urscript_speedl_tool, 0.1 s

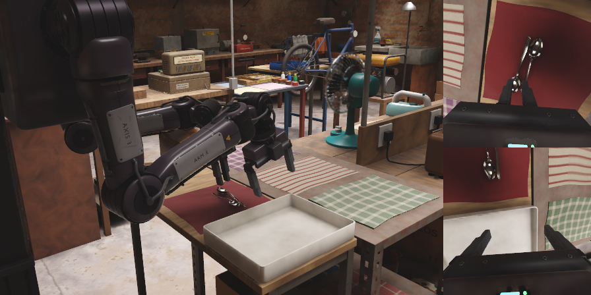R 121 405 989, 25 95 18, 77 -31 56, 110. L -12 468 1156, 17 98 6, -70 16 -69, 18. Base. Camera 526, -1 30 95, 100 3 0

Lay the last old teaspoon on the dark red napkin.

speedl(in_tool([0.000, 0.000, 0.000, 0.00, 0.00, 0.00]), a=5) # right
rq_move(0) # right
speedl(in_tool([-0.098, -0.026, -0.023, 0.10, -0.04, -0.57]), a=5) # left
rq_move(213) # left
set_base([0.000, 0.000, 0.00])
